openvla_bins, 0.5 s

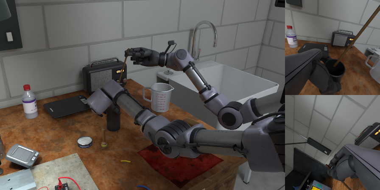R -60 -175 1122, -83 11 -55, -55 -35 76, 0, tips 15 37 124, 21 52 125, 5 52 125, -12 42 57, -28 39 51. L -128 64 1167, 48 43 76, 71 32 -63, 55, tips 15 -13 125, 24 -83 126, 5 -84 126, -14 -80 122, -35 -79 109. Base. Camera 659, 3 -90 -43

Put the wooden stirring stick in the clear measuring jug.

165 87 121 156 130 132 0 128 128 128 128 128 128 128 128 128 128 128 128 128 128 128 128 128 128 128 128 128 109 128 128 128 128 128 128 128 128 128 128 128 128 128 128 128 128 128 128
